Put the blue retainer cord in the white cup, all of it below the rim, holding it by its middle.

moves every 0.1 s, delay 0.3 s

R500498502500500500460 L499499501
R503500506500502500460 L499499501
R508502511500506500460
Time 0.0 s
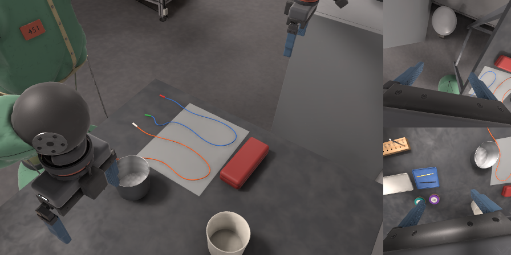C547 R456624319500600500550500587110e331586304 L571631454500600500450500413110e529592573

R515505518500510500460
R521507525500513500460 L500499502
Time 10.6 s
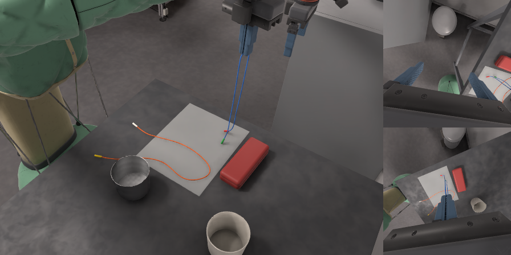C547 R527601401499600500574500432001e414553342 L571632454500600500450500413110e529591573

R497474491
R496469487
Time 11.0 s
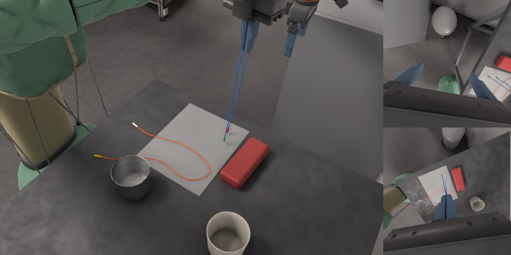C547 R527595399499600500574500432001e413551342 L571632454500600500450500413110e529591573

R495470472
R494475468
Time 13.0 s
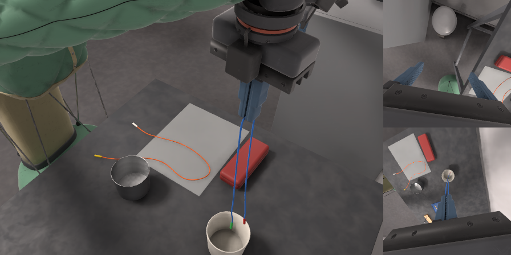C547 R517576327499600500574500432001e394553328 L571632454500600500450500413110e529591573

hold
hold
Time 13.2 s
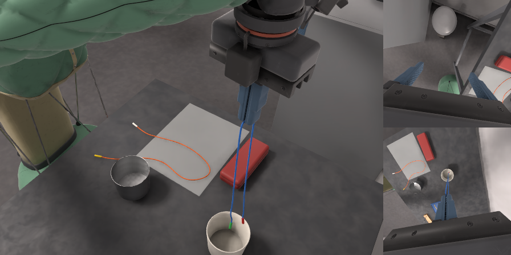C547 R517576326499600500574500432001e394553328 L571632454500600500450500413110e529591573

hold
hold
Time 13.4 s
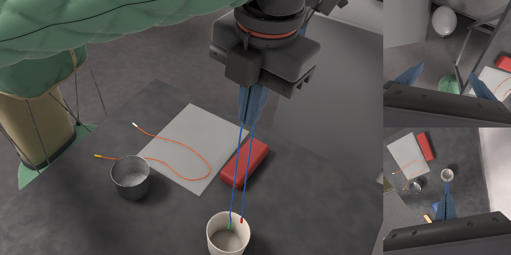C547 R517576326499600500574500432001e394553328 L571632454500600500450500413110e529591573

R498499501
hold
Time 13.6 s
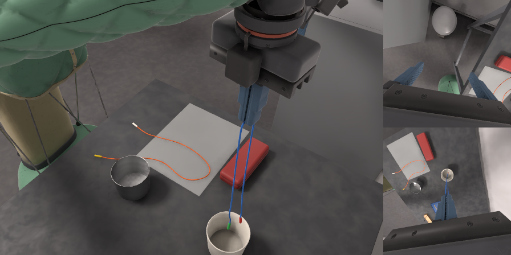C547 R517576326499600500574500432001e394553328 L571632454500600500450500413110e529591573

hold
hold
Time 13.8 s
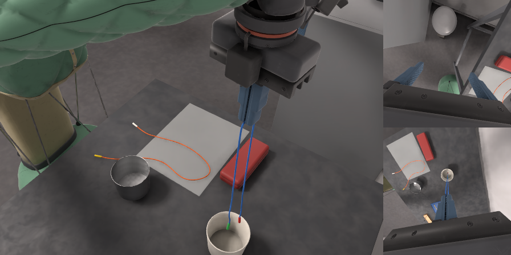C547 R517576327499600500574500432001e394553328 L571632454500600500450500413110e529591573

hold
hold
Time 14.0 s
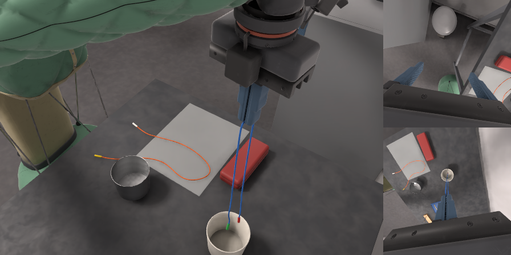C547 R517576327499600500574500432001e394553328 L571632454500600500450500413110e529591573

hold
hold
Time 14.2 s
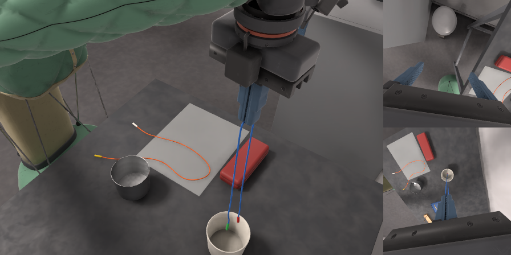C547 R517576327499600500574500432001e394553328 L571632454500600500450500413110e529591573

hold
hold
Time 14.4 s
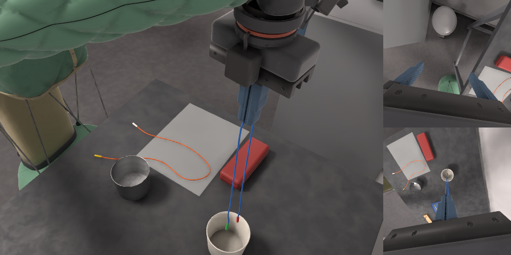C547 R517576327499600500574500432001e394553328 L571632454500600500450500413110e529591573

hold
hold
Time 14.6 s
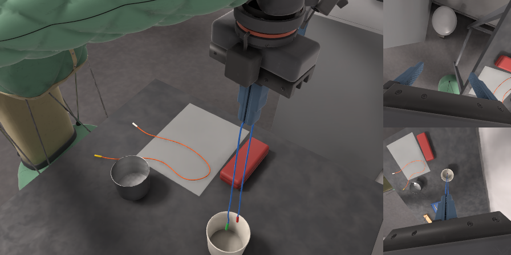C547 R517576327499600500574500432001e394553328 L571632454500600500450500413110e529591573

hold
hold
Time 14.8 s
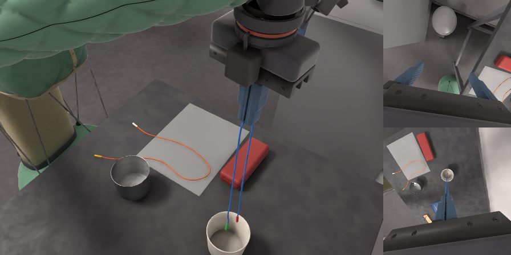C547 R517576327499600500574500432001e394553328 L571632454500600500450500413110e529591573

hold
R498508500
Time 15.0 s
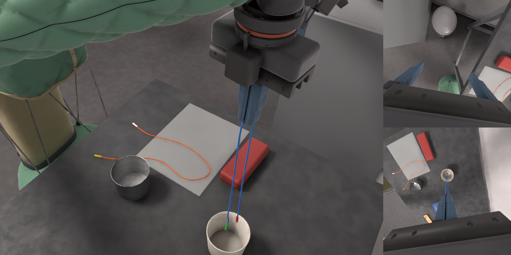C547 R517576327499600500574500432001e394553328 L571632454500600500450500413110e529591573

R498519500
R498530500
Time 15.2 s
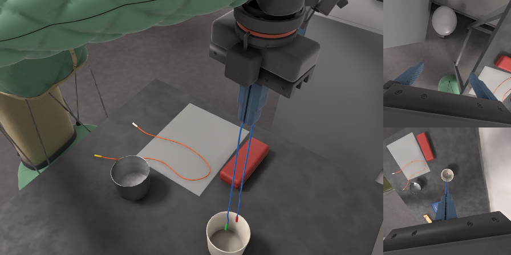C547 R517576327499600500574500432001e394553328 L571632454500600500450500413110e529591573

R499538500
R499544499e504522492
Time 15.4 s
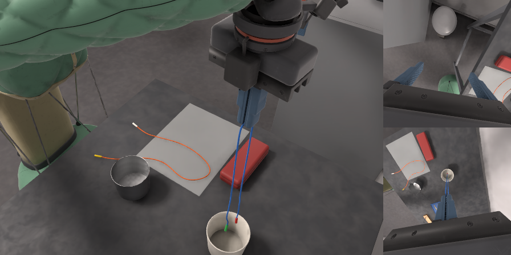C547 R517580327499600500574500432001e393555327 L571632454500600500450500413110e529591573

R498547499e503522492
R498546500e503524492
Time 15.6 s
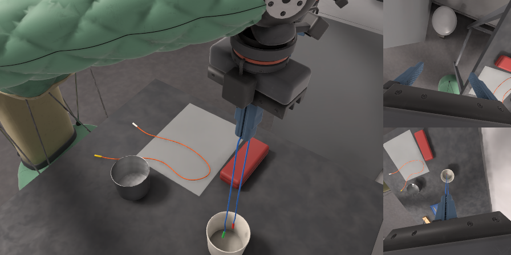C547 R517589327499600500574500433001e392559325 L571632454500600500450500413110e529591573

R499547501e506524493
R499548500e506524494
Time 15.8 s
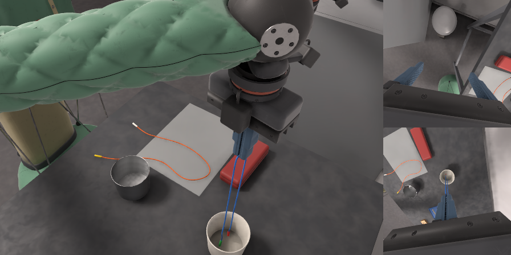C547 R517600326499600500574500432001e391563322 L571632454500600500450500413110e529592573

R498548500e507525494
R499548501e507525495
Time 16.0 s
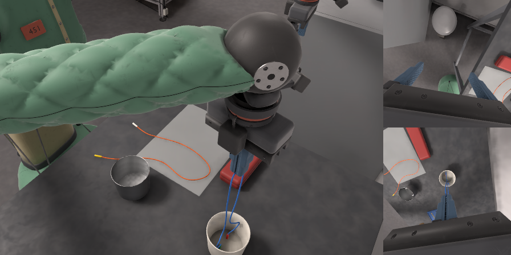C547 R517611327499600500574500433001e390567320 L571631454500600500450500413110e529591573

R499547500e508525496
R498547500e508526496
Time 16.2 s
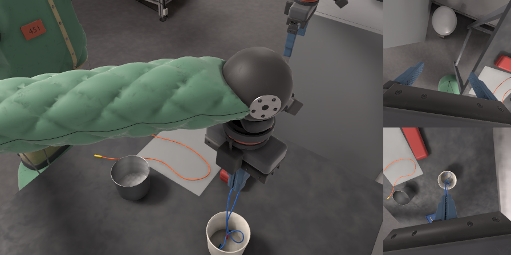C547 R517622326499600500574500432001e390572318 L571632454500600500450500413110e529592573

R498548500e509525497
R499547501e510525498
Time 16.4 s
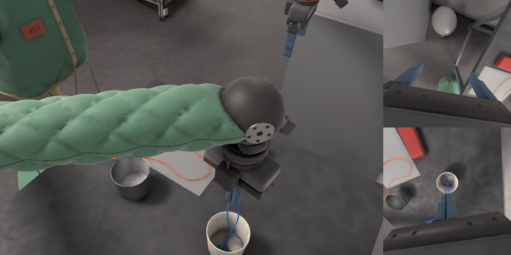C547 R517633327499600500574500433001e390576317 L571632454500600500450500413110e529592573

R499547501e511525499
R499543500e512523500
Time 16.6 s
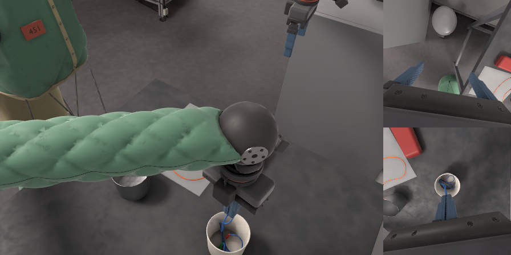C547 R517643326499600500574500432001e390581315 L571631454500600500450500413110e529591573

R499537500e510522500
R499527501e510518501
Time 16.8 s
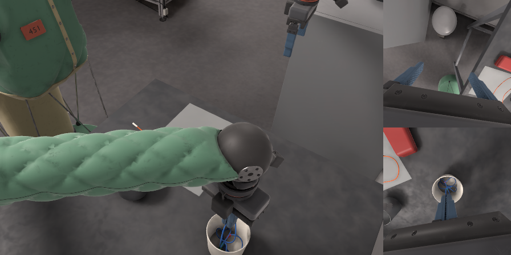C547 R517654327499600500574500432001e391585315 L571632454500600500450500413110e529592573

R499519501e510514502
R499508500500500499500e509510502
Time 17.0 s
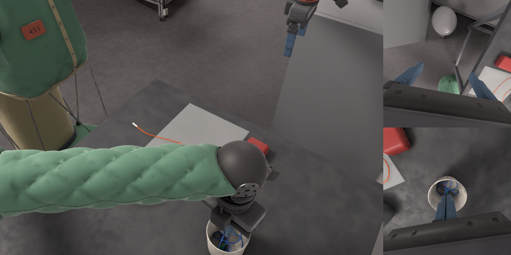C547 R517663326499600500574500432001e391589314 L571632454500600500450500413110e529591573

Re508507502
hold
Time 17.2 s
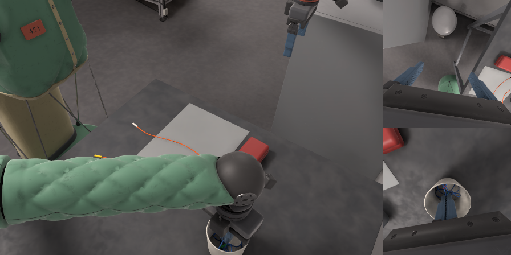C547 R517668326499600500574500432001e392591314 L571632454500600500450500413110e529592573

hold
hold
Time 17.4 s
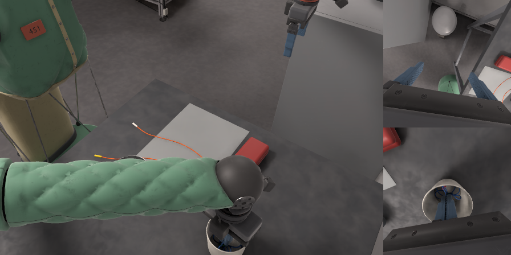C547 R517668326500600500574500432001e391591314 L571632454500600500450500413110e529591573

hold
hold
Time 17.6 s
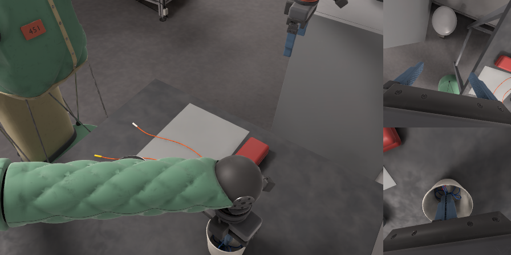C547 R517668326500600500574500432001e391591314 L571632454500600500450500413110e529591573

hold
hold
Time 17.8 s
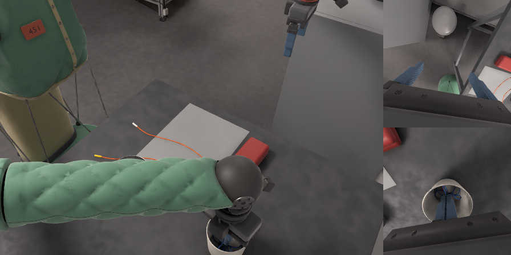C547 R517668326500600500574500432001e391591314 L571632454500600500450500413110e529591573

hold
hold
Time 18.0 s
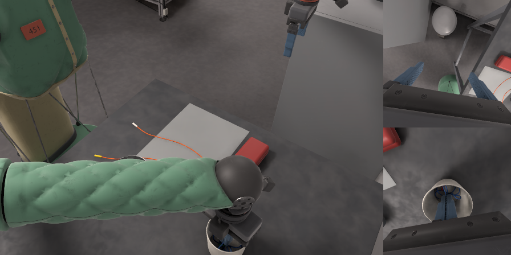C547 R517668326500600500574500432001e391591314 L571632454500600500450500413110e529591573

R499499501500500500521
hold
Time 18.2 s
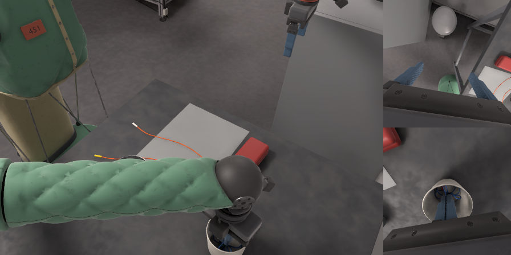C547 R517668326500600500574500432001e391591314 L571632454500600500450500413110e529591573

hold
R499498500
R499494500
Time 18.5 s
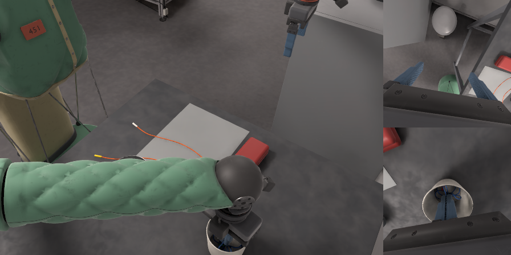C547 R517668327500600500574500432017e392592314 L571632454500600500450500413110e529591573

R499481500
R499467500
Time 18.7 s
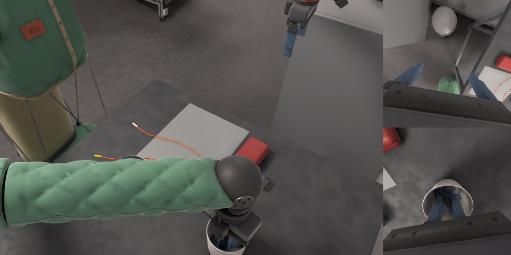C547 R517668326500600500574500432022e392591314 L571632454500600500450500413110e529591573

R499454501e506484506
R499447501e507481507
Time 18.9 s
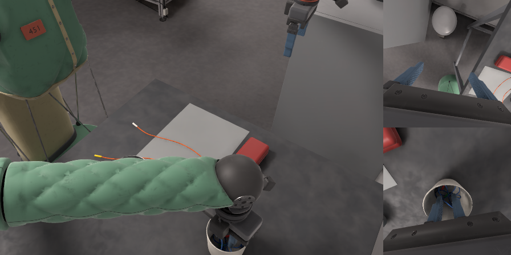C547 R517665326500600500574500432022e391590314 L571632454500600500450500413110e529591573

R499443500e507480508
R499448500500500500540
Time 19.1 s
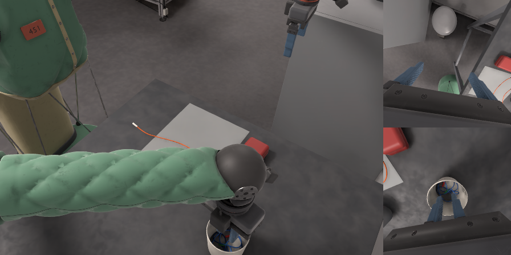C547 R517656326500600500574500432022e390586314 L571632454500600500450500413110e529591573

R499459500500500500540
R499471500500500500540
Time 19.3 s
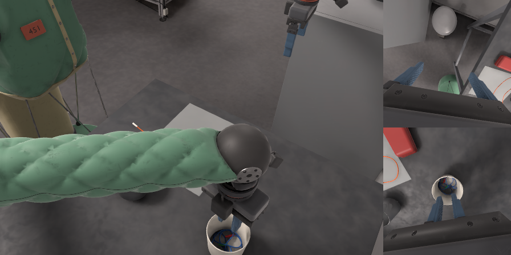C547 R517643326500600500574500432022e390580315 L571631454500600500450500413110e529591573

R499486500500500500519
hold
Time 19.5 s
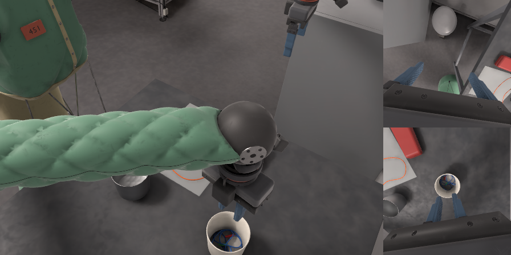C547 R517634326500600500574500432047e389577316 L571632454500600500450500413110e529592573

hold
hold
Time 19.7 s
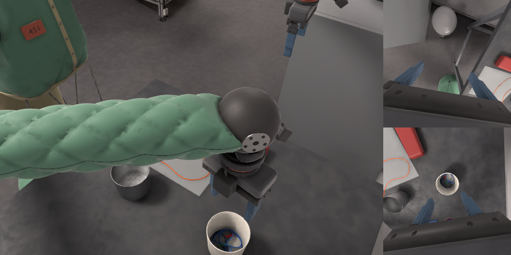C547 R517631326500600500574500433066e389576317 L571632454500600500450500413110e529592573

hold
hold
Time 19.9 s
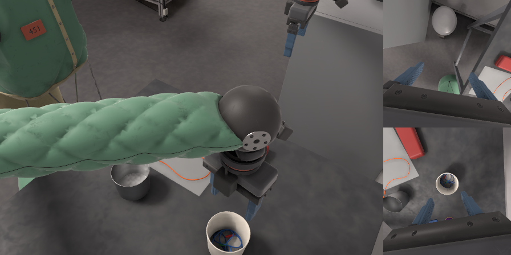C547 R517631326500600500574500433066e389576317 L571632454500600500450500413110e529592573

hold
hold
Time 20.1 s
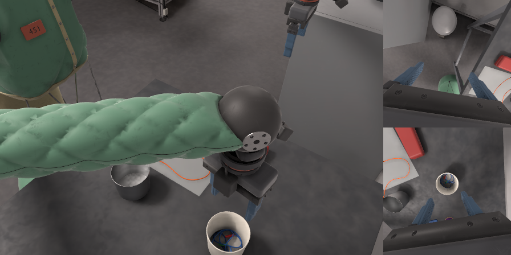C547 R517631326500600500574500433066e389576317 L571632454500600500450500413110e529592573

hold
hold
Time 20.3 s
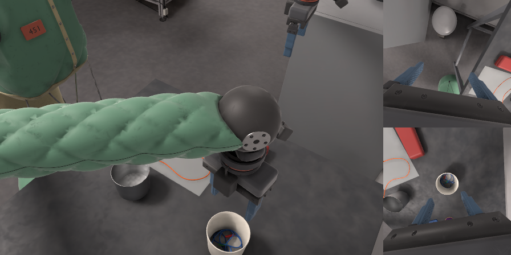C547 R517631326500600500574500432066e389576317 L571632454500600500450500413110e529592573

hold
hold
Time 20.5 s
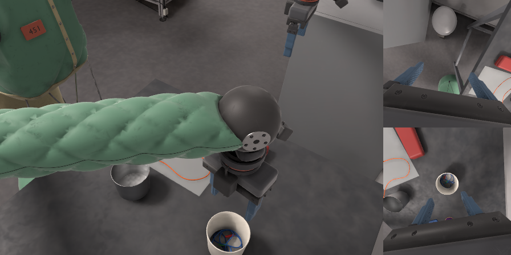C547 R517631326500600500574500432066e389576317 L571632454500600500450500413110e529592573

done
